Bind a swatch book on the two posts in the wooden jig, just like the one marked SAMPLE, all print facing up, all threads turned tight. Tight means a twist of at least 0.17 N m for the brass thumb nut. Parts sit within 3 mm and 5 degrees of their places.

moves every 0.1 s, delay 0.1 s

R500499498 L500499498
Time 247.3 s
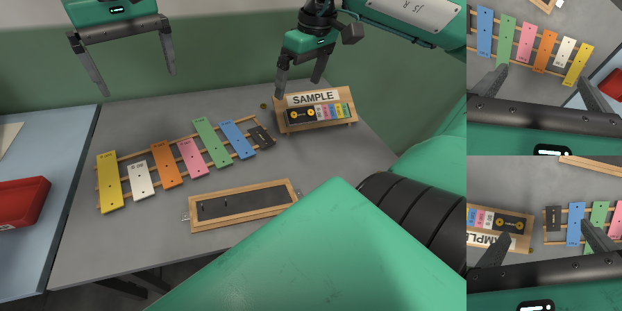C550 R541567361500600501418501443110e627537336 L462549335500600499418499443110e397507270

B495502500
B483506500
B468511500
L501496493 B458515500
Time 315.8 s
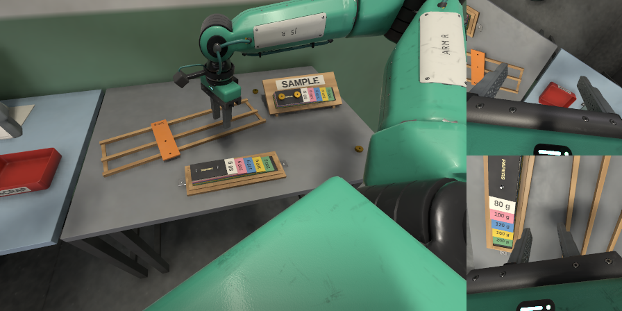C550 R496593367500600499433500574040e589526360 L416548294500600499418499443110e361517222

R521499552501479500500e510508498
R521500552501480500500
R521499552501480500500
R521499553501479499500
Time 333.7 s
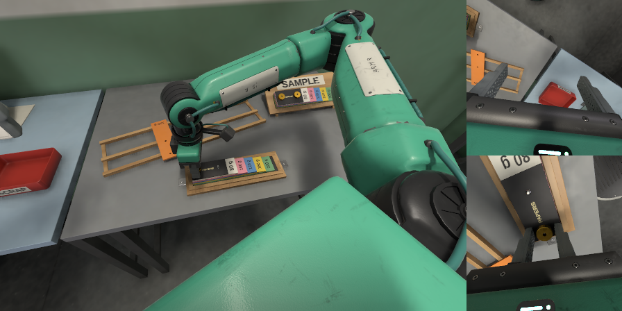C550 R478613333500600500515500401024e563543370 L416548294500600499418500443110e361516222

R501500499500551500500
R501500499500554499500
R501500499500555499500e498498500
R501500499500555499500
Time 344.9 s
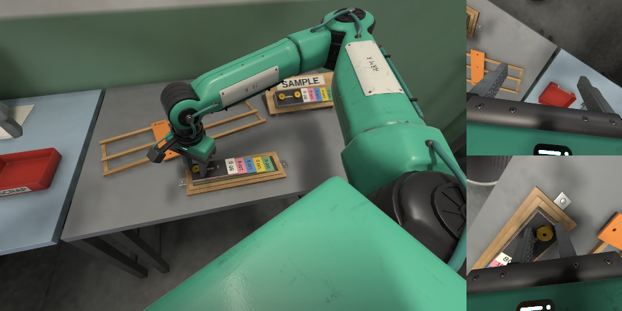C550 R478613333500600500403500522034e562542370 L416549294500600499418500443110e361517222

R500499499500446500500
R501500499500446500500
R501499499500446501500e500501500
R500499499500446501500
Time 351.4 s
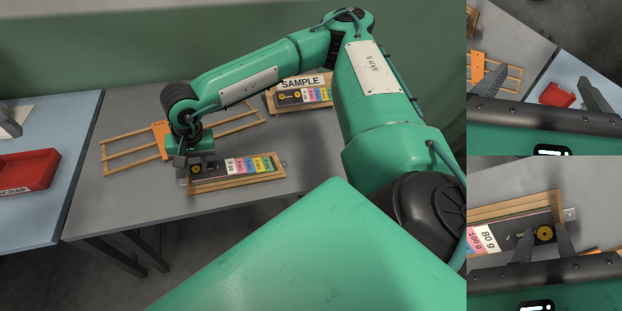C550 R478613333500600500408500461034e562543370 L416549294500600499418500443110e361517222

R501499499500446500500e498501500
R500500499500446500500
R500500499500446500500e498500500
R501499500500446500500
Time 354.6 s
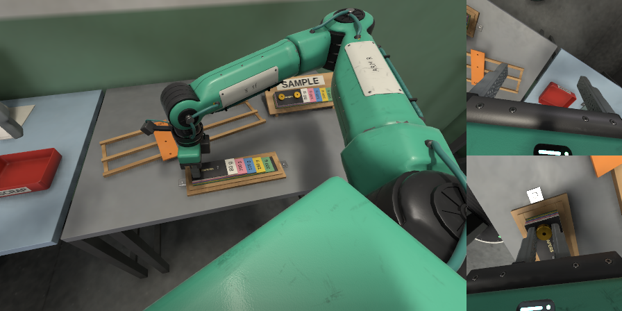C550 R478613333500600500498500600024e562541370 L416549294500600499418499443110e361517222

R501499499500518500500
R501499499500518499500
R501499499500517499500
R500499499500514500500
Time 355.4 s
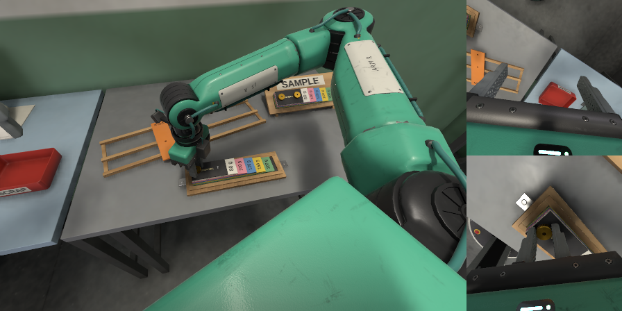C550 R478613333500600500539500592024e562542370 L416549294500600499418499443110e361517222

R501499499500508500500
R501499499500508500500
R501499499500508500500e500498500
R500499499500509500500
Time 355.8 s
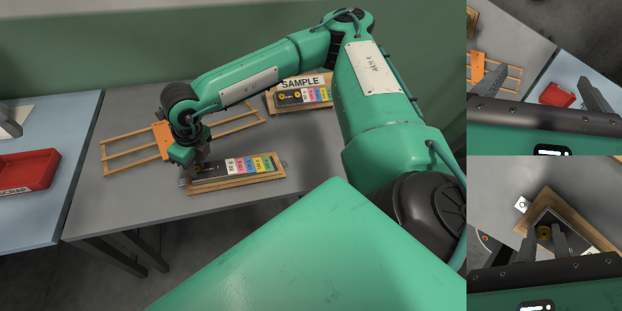C550 R478613333500600500549500587024e562542370 L416549294500600499418500443110e361517222

R500499499500509500500
R501499499500499500500
hold
hold
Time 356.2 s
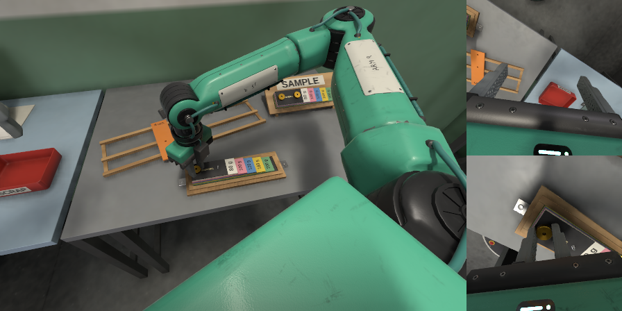C550 R478613333500600500553500585024e562542370 L416549294500600499418499443110e361517222

hold
hold
R500499500500499500510
hold
hold
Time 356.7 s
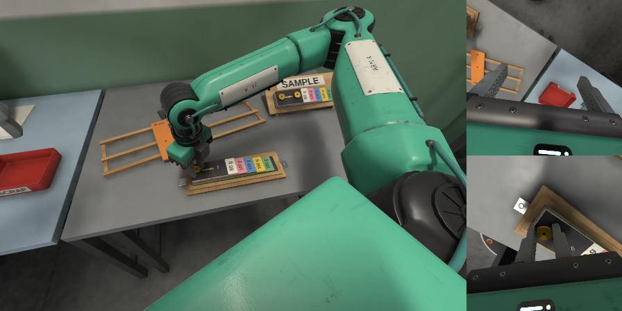C550 R478613333500600500552500585034e562542370 L416549294500600499418499443110e361517222

hold
hold
R501492499
R502485499500500500507
R508486500500495500500
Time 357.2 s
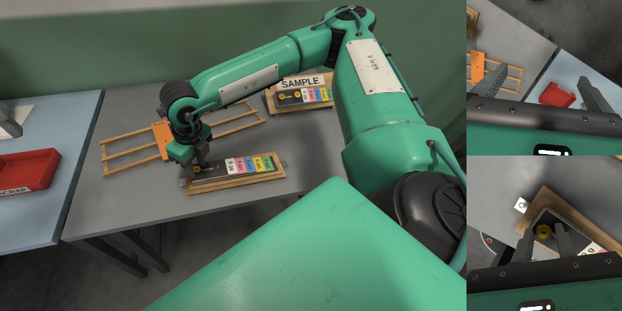C550 R478610333500600500552500585040e563540370 L416549294500600499418499443110e361517222

R516491503500489500500
R529496506500483500500
R540498508500479500500
R548498510500478501500e555504485
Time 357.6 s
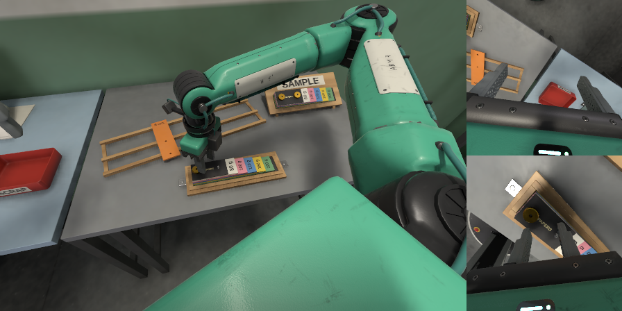C550 R490608336500600500530500595041e577541367 L416549294500600499418500443110e361517222

R554499511500477500500e563505480
R556499511500477500500e564508473
R556499512500477500500
R556499512500477500500
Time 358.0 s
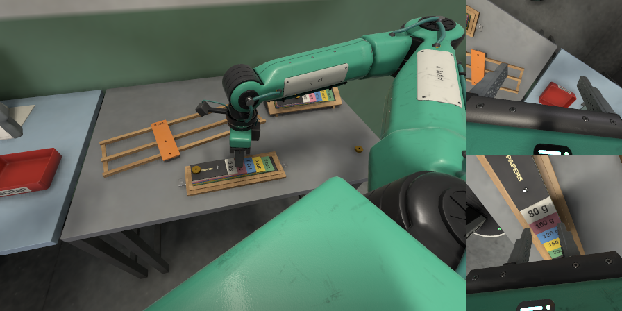C550 R513607342499600500495500600041e606544356 L416548294500600499418500443110e361516222

R556499512501477499500
R556499511501477499500
R556499512500477499500
R556499512500477499500
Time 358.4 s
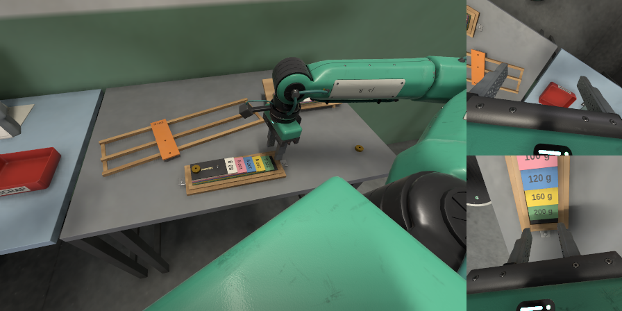C550 R538607348499600500461500592041e630552335 L416548294500600499418500443110e361516222

R556499512500477500500
R556499512500477500500
R556500512501477499500
R556499512501477499500e518514453
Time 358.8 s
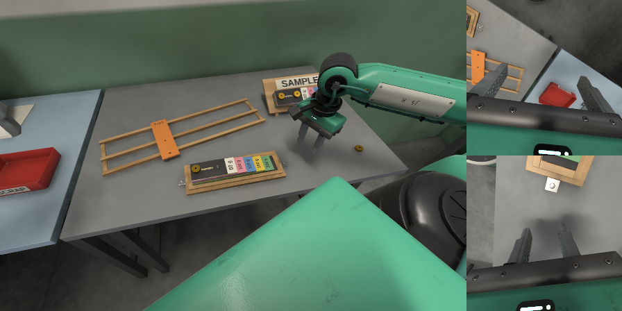C550 R562607354499600500431499573041e645559311 L415548294500600499418499443110e361516222

R556499512500477499500e514514457
R556500513500477499500e510510463
R556501512500477499500e508508466
R551501511501477499500e505506473
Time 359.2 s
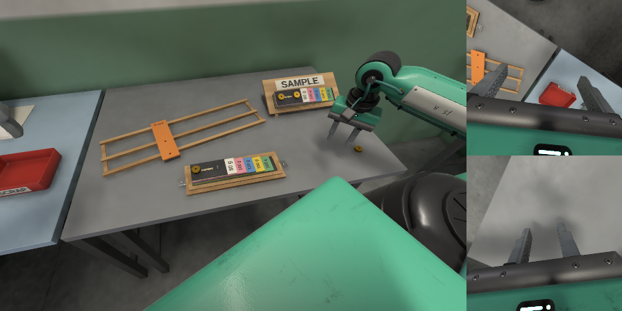C550 R587608360499600499410500544041e650565292 L415549294500600499418499443110e360517223

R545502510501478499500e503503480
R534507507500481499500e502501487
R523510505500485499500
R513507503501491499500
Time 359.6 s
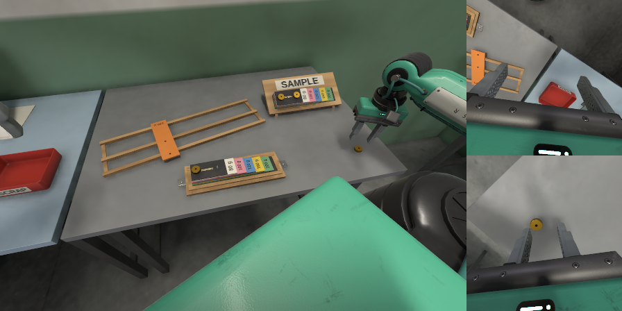C550 R602612364500600499401500517041e651566285 L415549294500600499418499443110e360517223

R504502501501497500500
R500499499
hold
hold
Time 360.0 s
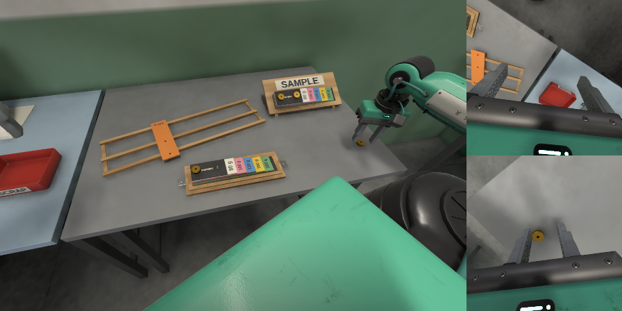C550 R603612364500600500401500514041e652566284 L415549294500600499418499443110e360517223

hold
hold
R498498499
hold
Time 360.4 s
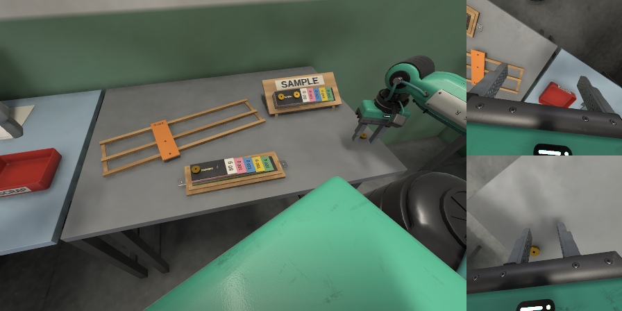C550 R603612364500600500401500514041e652566284 L415549294500600499418499443110e360517223

hold
hold
R512502514
R524506529e498499516
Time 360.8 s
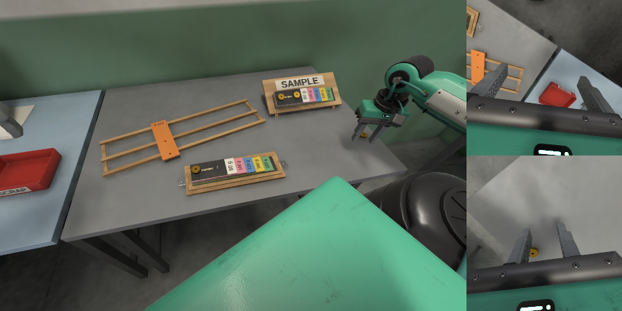C550 R605613367500600500401500514041e652565286 L415549294500600499418499443110e360517223

R528507535e496498523
R526506533e497496520
R517503519e497497515
R506499505
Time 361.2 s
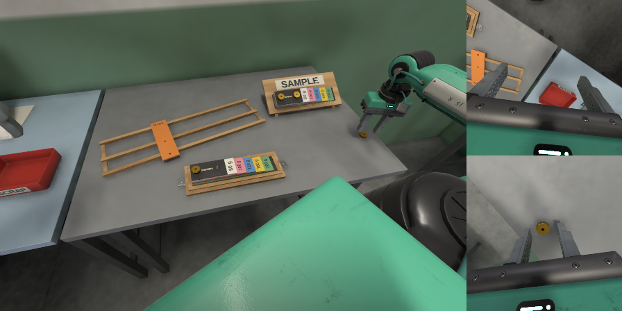C550 R614616380499600499401499514041e650564293 L415549294500600499418499443110e360517222

hold
hold
R499503500500501499500
R499507500
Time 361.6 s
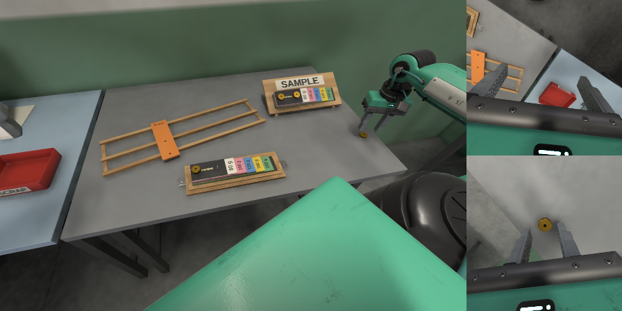C550 R615616380500600500401500515041e650564294 L415549294500600499418499443110e360517222

R500511500
R500514499
R500512499
R500507499
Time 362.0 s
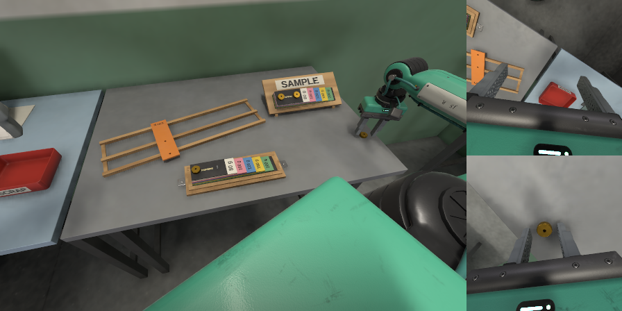C550 R615622381500600500401500515041e650563294 L415549294500600499418499443110e360517222

R499503499
hold
hold
R500498498500499500460
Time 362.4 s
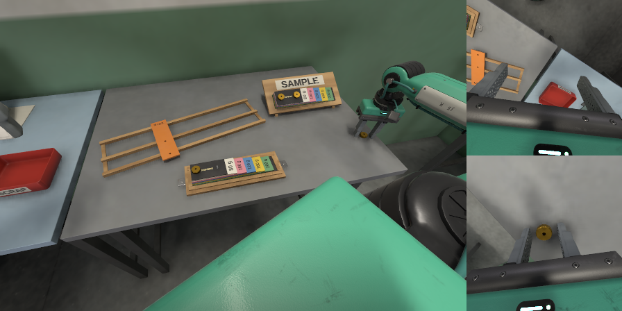C550 R614623381500600500401500515041e650563294 L415549294500600499418499443110e360517222

hold
hold
R500499499
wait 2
R500493499e500504499
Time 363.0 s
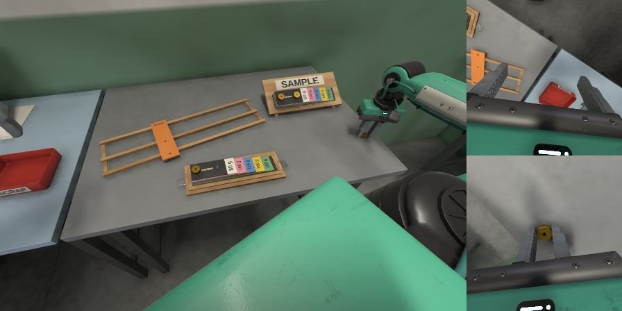C550 R614623380500600500401500514024e650563294 L415549294500600499418499443110e360517222

R498485499
R491471497500495500500
R482461493500489500500
R471468489500484500500e499501505
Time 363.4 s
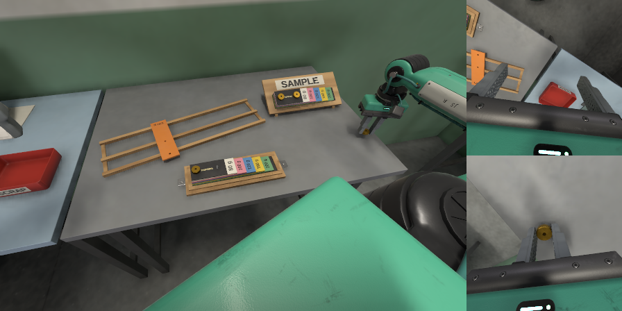C550 R612614380500600500400500509024e650563294 L415549294500600499418499443110e360517222

R460480486500480500500e498501509
R452489484500479500500e496497515
R447494482499479501500e495496519
R445496481499479501500e494495522
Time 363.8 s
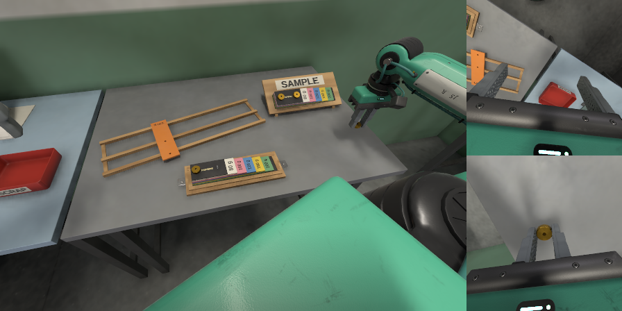C550 R594606373501600500402501479024e649563300 L415549294500600499418499443110e360517222

R445497481500479501500e493492525
R445498481500479501500e490490530
R444499480500479501500e488492533
R444499481500479501500e482491539
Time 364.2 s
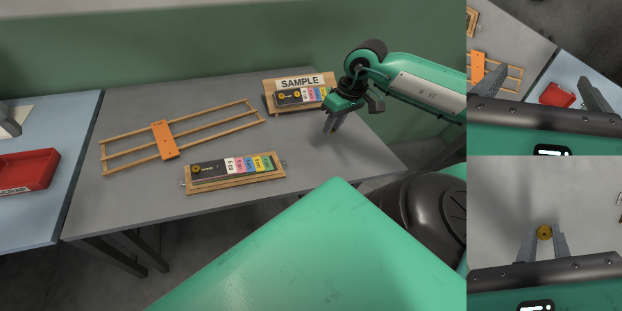C550 R570605365501600500414501449024e644559312 L415548294500600499418499443110e360516222

R445499481500478500500
R445499481500478500500
R444499480499479501500
R444498481499479501500
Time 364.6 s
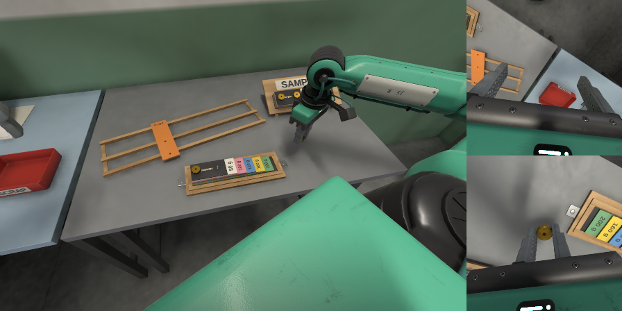C550 R546606356501600501435501424024e633553331 L415549294500600499418499443110e360517222

R445499481500479501500
R444499481500479501500
R444499480500479501500e447482545
R444500480500479501500
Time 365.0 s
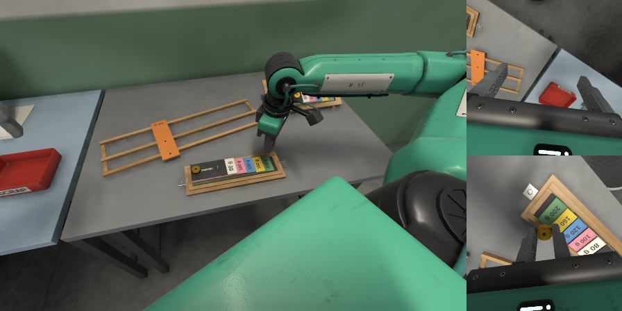C550 R522606347501600500463501407024e612546352 L415549294500600499418499443110e361517222

R446500481500479501500
R450500483499479500500
R456501485500480501500
R467505488500483501500
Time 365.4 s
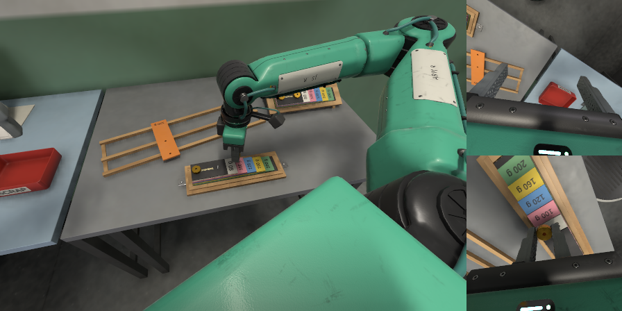C550 R500606339501600500494500400024e587542365 L416548294500600499418499443110e361516222

R478507492500486501500
R490507496500492501500
R497507499e496501502
hold
